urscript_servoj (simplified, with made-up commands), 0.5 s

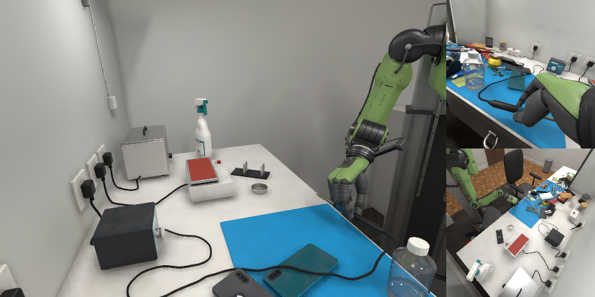R joints -1 15 121 -71 48, 514 -232 52, 34 22 -91, 81 -57 17, 5, tips 15 30 124, 17 55 125, 6 44 68, -10 41 60. Torso joints 642. Camera 1092 -201 411, -78 -53 -33, -55 84 -6
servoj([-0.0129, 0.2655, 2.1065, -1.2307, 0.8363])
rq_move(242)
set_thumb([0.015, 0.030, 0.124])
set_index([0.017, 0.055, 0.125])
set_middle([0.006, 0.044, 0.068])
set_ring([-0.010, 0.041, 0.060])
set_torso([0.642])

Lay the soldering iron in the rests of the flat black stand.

servoj([-0.2623, 0.6902, 2.1130, -0.5957, 1.0907])
rq_move(255)
set_thumb([0.018, 0.053, 0.116])
set_index([0.020, 0.033, 0.114])
set_middle([0.006, 0.044, 0.067])
set_ring([-0.010, 0.042, 0.059])
